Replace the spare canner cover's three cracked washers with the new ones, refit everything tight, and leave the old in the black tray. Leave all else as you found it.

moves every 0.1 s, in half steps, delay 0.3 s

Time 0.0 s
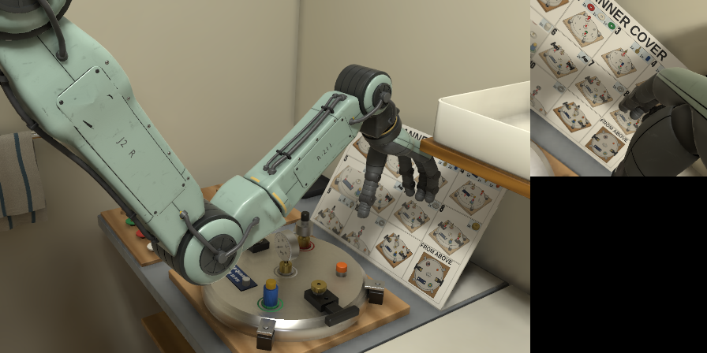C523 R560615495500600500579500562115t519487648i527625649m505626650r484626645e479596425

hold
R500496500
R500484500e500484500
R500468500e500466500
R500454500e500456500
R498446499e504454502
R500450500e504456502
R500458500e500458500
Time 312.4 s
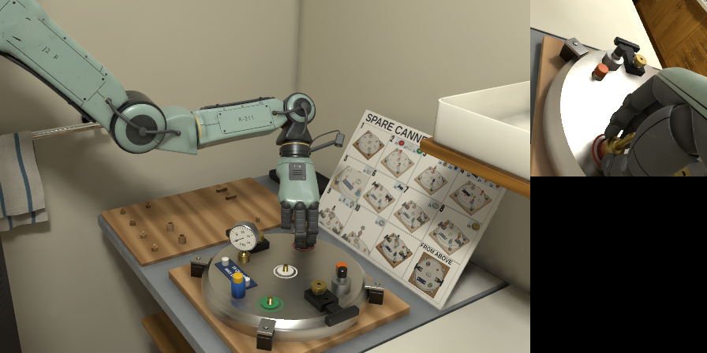C523 R524650521502600500493501400016t519537648i531572650m508572649r487552567e441586514

R499498502501532503500
R499498502502520501500
R499498502502510501500
hold
hold
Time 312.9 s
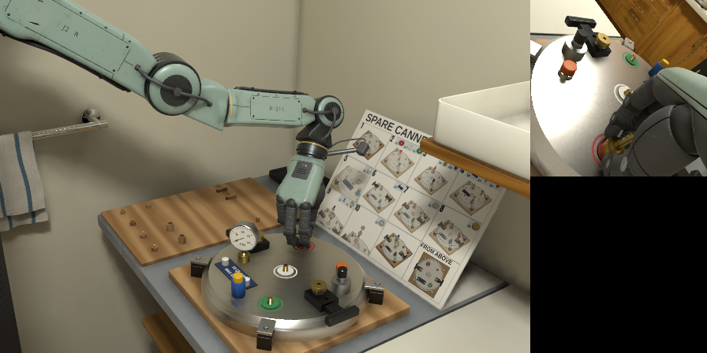C523 R524650521500600500454500411016t519537648i531572650m508572649r487552567e457569518

R499500502500498500500t503513497i499492498m500494498
Rt501505499i500497499m500498499
R500500500500494500500t500499500i499500500m500501500
R500500500500490500500i499501500
R500500500500480500500t500499500m500501500
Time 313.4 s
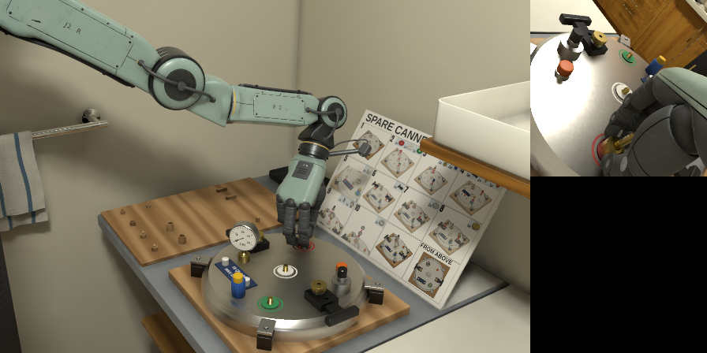C523 R524650521500600500452500412017t520537648i531573650m508572650r487552567e459566518

R500500500500466500500i500501500m500501500
R499500502500454500500t500498500i500502500m500502500
R499500502501448498500t500494500i500507499m500508500r500499503
R498500499501442498500t500495500i500507499m500509500r500497507
R498502499498436499500t500498500i500505500m500506500r500497508
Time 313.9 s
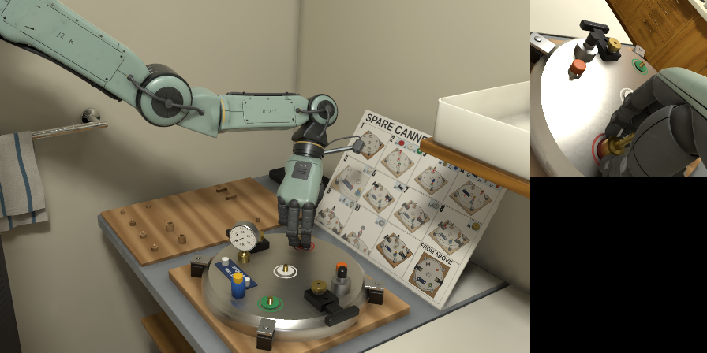C523 R524650521500600500471500404021t520534649i531575650m508574650r487552567e453574517

R499502497498432499500t500501500i500501500m500501500r500499507
R499500497500426500500i500499500m500499500r500500505
R498500499501420498500
R498500499501418498500m500499500r500500502
R501500498501422498500
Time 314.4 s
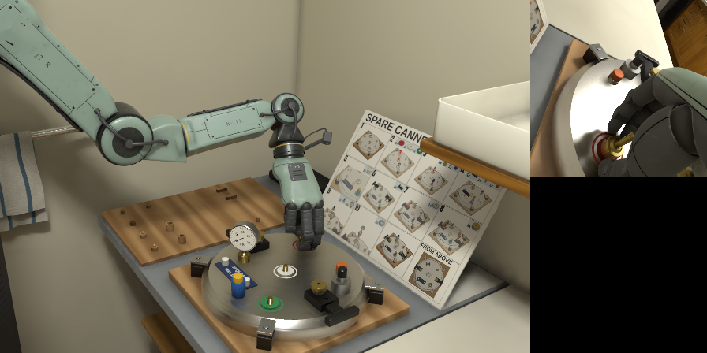C523 R524650521499600500530501405033t520530649i531582650m508582650r487549577e435592512

R501502498501424498500
R500502500501430498500
R500502500501434498500
R501500498501436498500
R501500498501436498500
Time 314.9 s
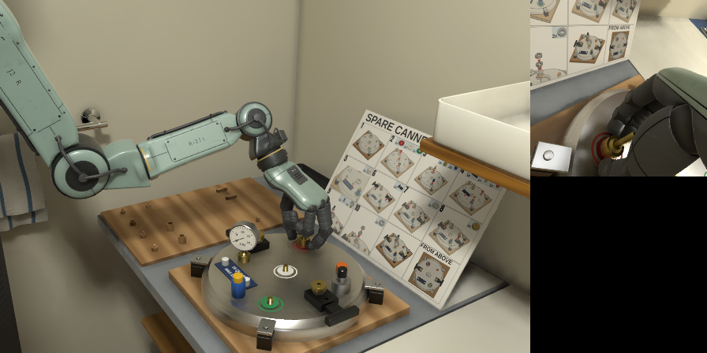C523 R523650521499600500587501451031t520531649i531581650m508581650r487549579e418603500

R502500501502438501500
R502502501502440501500
R502502501502440501500
R500502500502440501500
R501500498502438501500
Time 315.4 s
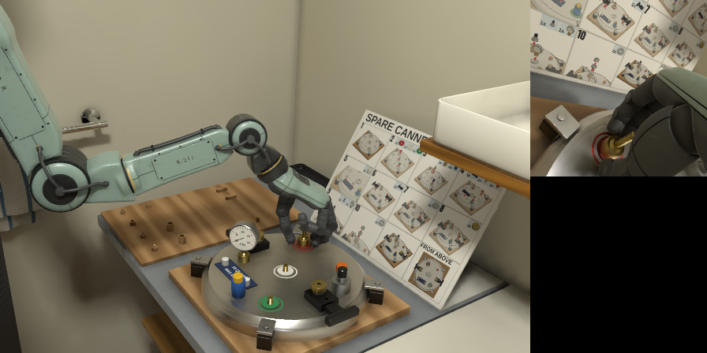C523 R524649521500600499600500509031t520531649i531581650m508581650r487549579e412606493

R501500498502438501500
R502500501502438501500
R502500501502434501500
R501500498502430501500
R500500500501426503500
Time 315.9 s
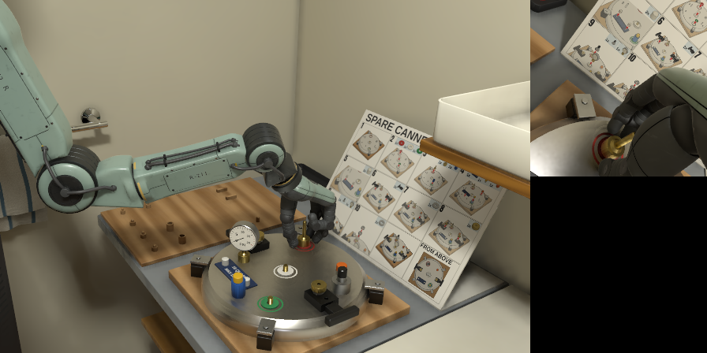C523 R524650521500600499578500563031t520531649i531581650m508581650r487549579e418605489

R502500501499424502500
R502500501499422502500
R500498500501424503500
R500498500501430503500
R500498500499436502500
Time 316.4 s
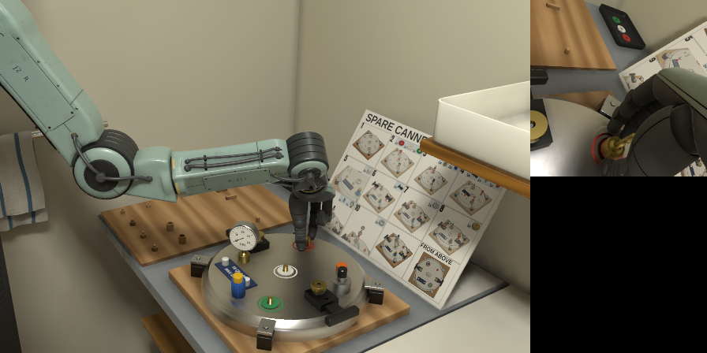C523 R524650521501600499520501598031t520531649i531581650m508581650r487549579e435596487

R500498500500440500500
R499498502500446500500
R499498502499456502500
R499498502499468502500
R498498499500482500500
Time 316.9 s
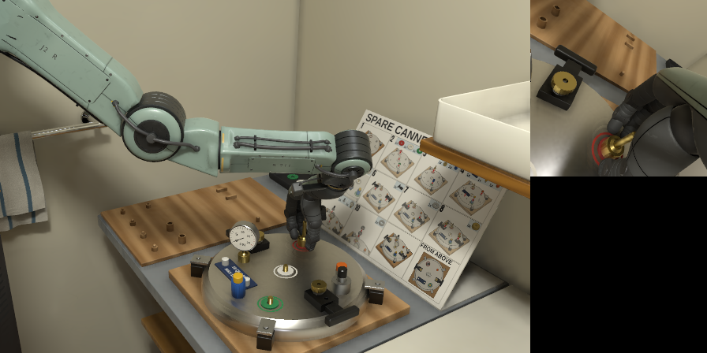C523 R524650521501600500458500591031t520531649i531581650m508581650r487549579e455580489

hold
hold
R500500500
hold
Ri500501500
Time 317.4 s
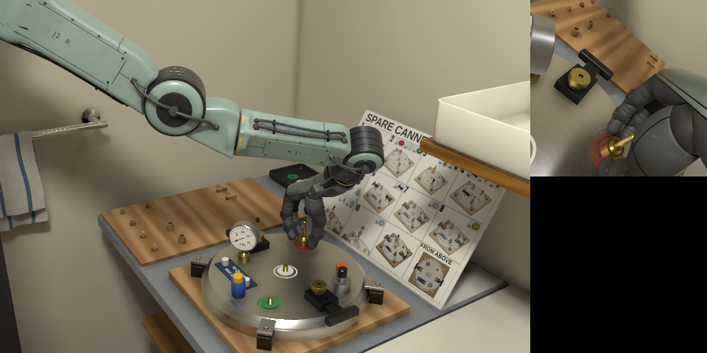C523 R524650521500600500440500580031t520531649i531581650m508581650r487549579e464569492

Rt500503500i500497500m500496500
Rt500505500i500496500m500495500
Ri500496500m500495500
R500500500t500504500i500496500m500495500
R500500500500502500500t500499500i500496500m500495500
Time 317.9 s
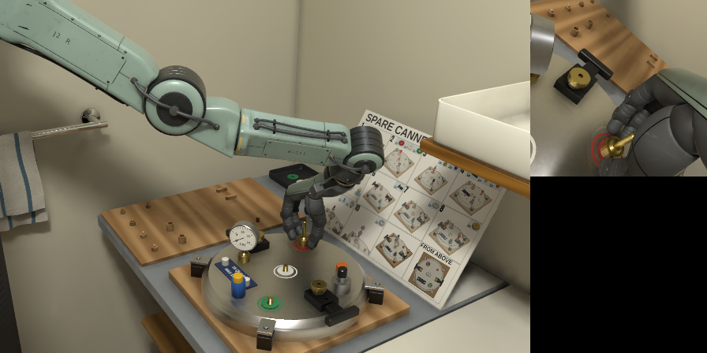C523 R524650521500600500440500580028t520533649i531580650m508579650r487549579e464569492

Ri500496500m500495500
R500500500500504500500i500495500m500499500
R500500500500508500500t500501500i499500500m500499500
R500500500500516500500t500508498i499498499m500497498r500500499
R501500498500528500500t501513497i499496498m500494497r500500496
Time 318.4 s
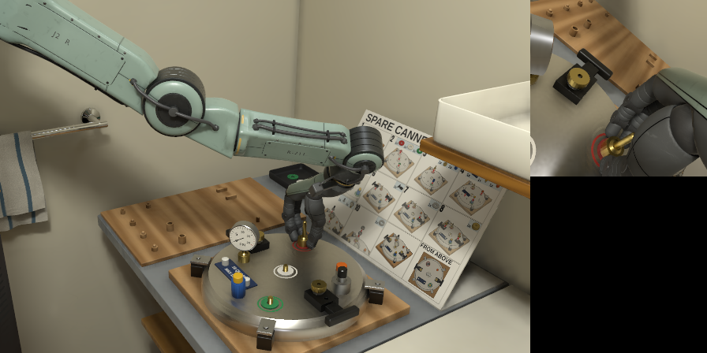C523 R524650521500600500441500581020t520534649i531574650m508572650r487549579e464569492

R501500498500540500500t501516496i499493498m500492497
R498500499500550500500i499493498r500500496
R498500499500558500500t502516495i499492497m499491496r500500497
R498500499500566500500t502518495i499491497r500500497
R498500499501572498500m499490495r500501497
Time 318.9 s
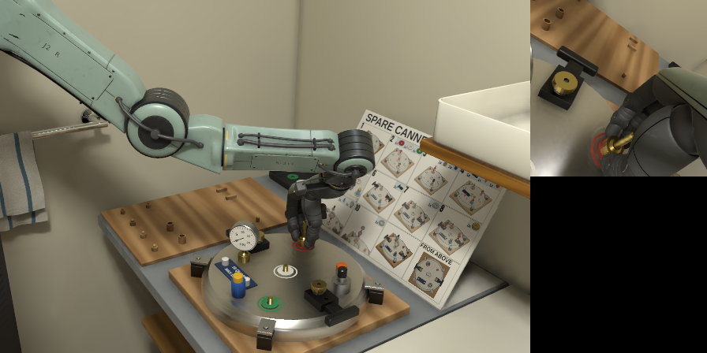C523 R524650521500600500464500593017t519537648i530574650m509572650r487549576e457578490

R498500499501576498500m499491496r500501497
R498500499500576500500t503518494r500501497
R497500501500576500500r500501497
R497500501498572499500
R497500501498568499500r500501498
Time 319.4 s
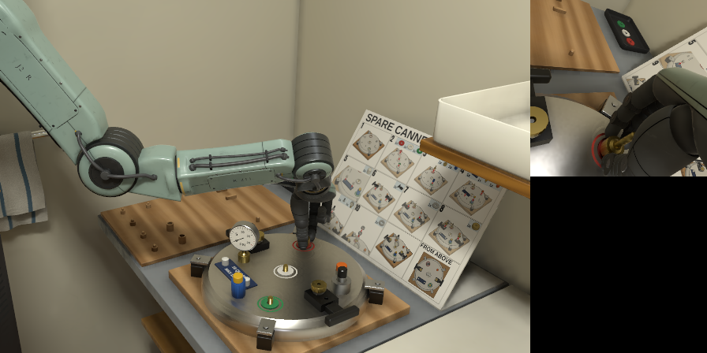C523 R524650521500600500522500597016t519537648i531573649m508572649r487550571e437595487

R499500502499566497500
R499500502501564498500
R497500501500562500500
R499500502498560499500
R499500502498560499500
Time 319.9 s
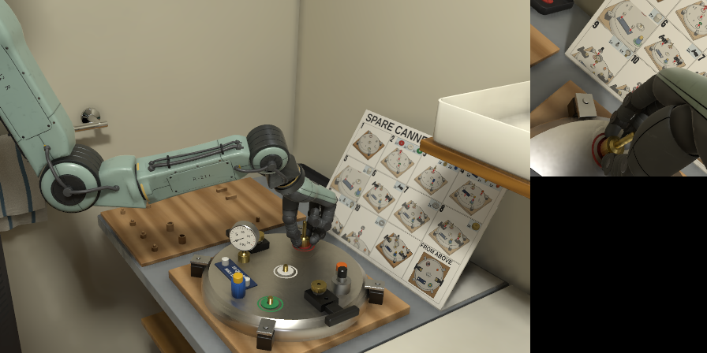C523 R524650521500600500582500557016t519537648i531573649m507571649r487551567e419604489

R499500502498560499500
R499500502497560501500
R499500502497562501500
R501500503497562501500
R501500503499564502500
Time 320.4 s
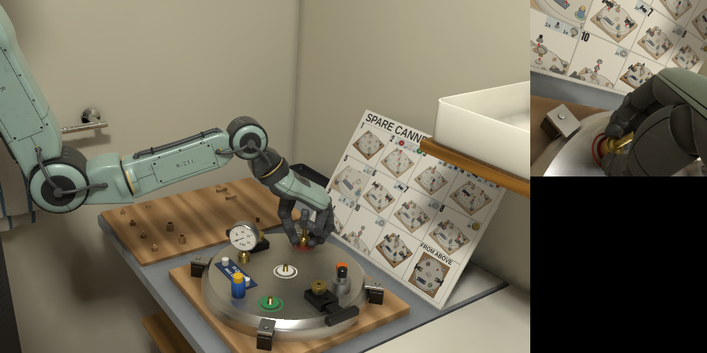C523 R524650521500600501600500502015t519538648i531573650m507571649r487551567e412606492

R501500503499568502500
R499500502497572501500
R499500502497576501500t507517495i498491497
R499500502499578502500
R499500502499580502500
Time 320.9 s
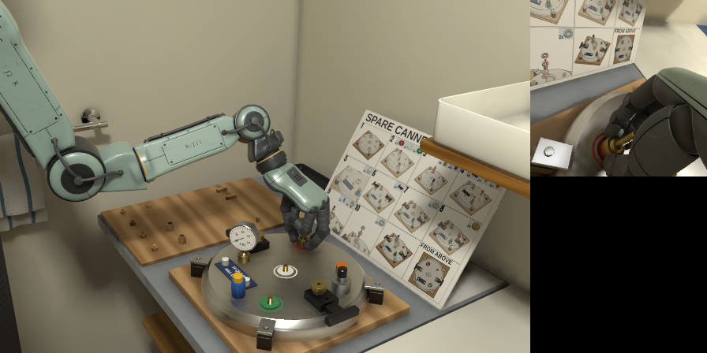C523 R524650521500600501583501444015t516538648i531573649m507571649r487551567e416604499

R503498504499580502500t511517496i497490497
R503498504499572502500
R503498504499562502500
R504498502499546502500
R504498502501530503500t512516495i498488496
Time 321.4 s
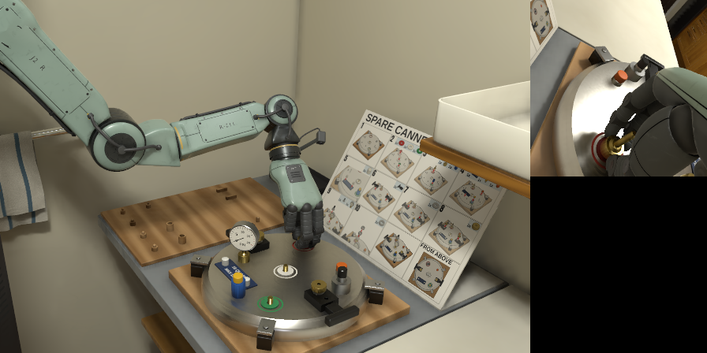C523 R523650521501600501524500403014t515538648i531573650m507570649r487551567e433594510

R504498500502514501500
Rt514516495m500495498
R504498500500502500500
Rt515517495i497487495
hold
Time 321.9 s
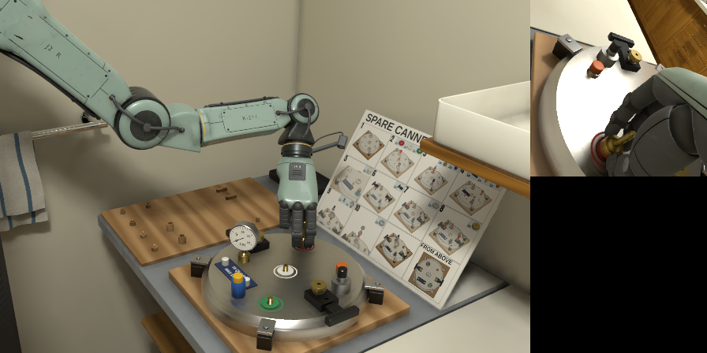C523 R523650521500600500494500400013t514539647i531574650m507568648r487551567e443585515

hold
R504498500500506500500
R504498500500514500500
R506498501502528501500
R504498500502538501500
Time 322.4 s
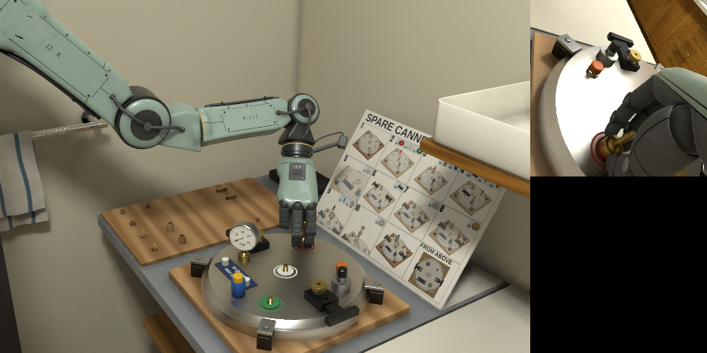C523 R523650521500600500493500400013t514539647i531574650m507568648r487551567e444584515

R504498500500536500500
R503498499500528500500
R502498501502516501500t512518494
hold
R503498499
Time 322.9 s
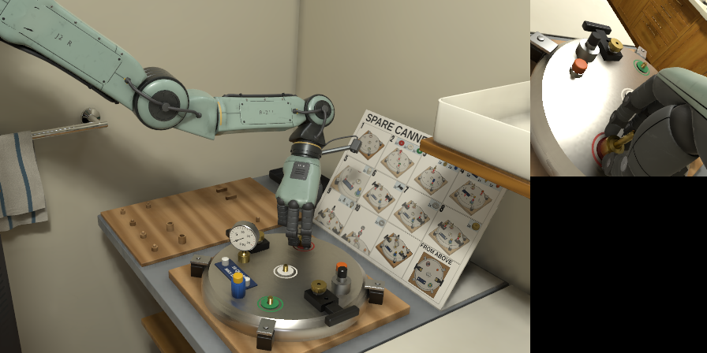C523 R524650521501600500467500406015t518538648i531573649m507570649r487551567e452576517

R503500499500500500500
Rt509514496i498490497m500495498
Rt503505499i499497499m500499499
R502500501500498500500t500499500i500501500m500501500
R502500501500494500500
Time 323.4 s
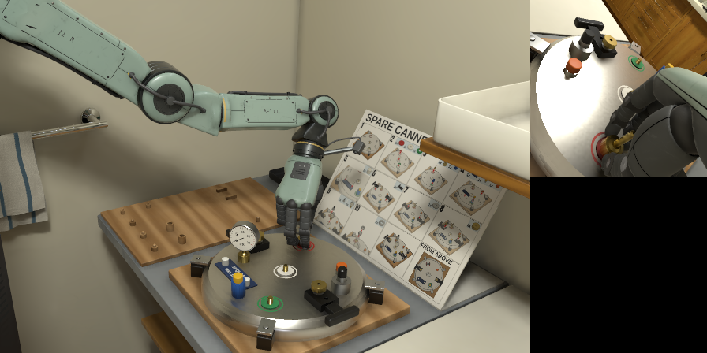C523 R523650521500600500463500407015t519537648i531574649m507570649r487551567e454573518

R500500500502490501500t501499500i500501500m500501500
R500498500502484501500m500501500
R500500500500478500500t501497500i500502500m500503500
R503500499500474500500t501493500i500507500m500510500r500499504
R500498500500470500500t500495500m501511500r500498507
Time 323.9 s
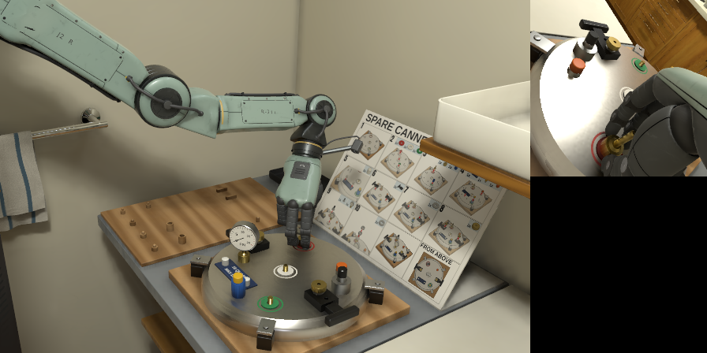C523 R523650521500600500468500405020t519535648i531576650m507572649r487551567e453575517

R500494500500470500500i500503500m501507500r500497508
R498486499498470499500m501501501r500499507
R498472499501468498500r500500505
R495458497500466500500i499500500
R488446493500466500500
